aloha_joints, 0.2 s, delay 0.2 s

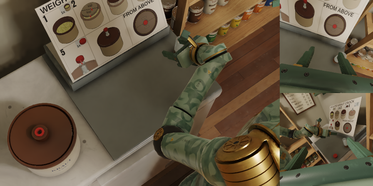R joints -12 27 19 122 -105 89 -76, 349 -224 1178, 39 90 -21, 88 -43 -19, 110. L joints 33 12 -63 96 18 -103 -75, 496 59 1030, 74 15 -66, 19 -98 0, 65. Torso joints 520. Base. Camera -6 522 2133, 34 -23 -91, -52 -85 2
[0.567, 0.206, -1.092, 1.674, 0.320, -1.799, -1.310, 0.59, -0.201, 0.467, 0.339, 2.125, -1.828, 1.560, -1.328, 1.00, 0.520, 0.000, 0.000, 0.000]

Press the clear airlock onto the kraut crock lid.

[0.618, 0.049, -1.244, 1.328, 0.182, -1.540, -1.274, 0.59, -0.201, 0.467, 0.339, 2.125, -1.828, 1.560, -1.329, 1.00, 0.520, 0.000, 0.000, 0.000]
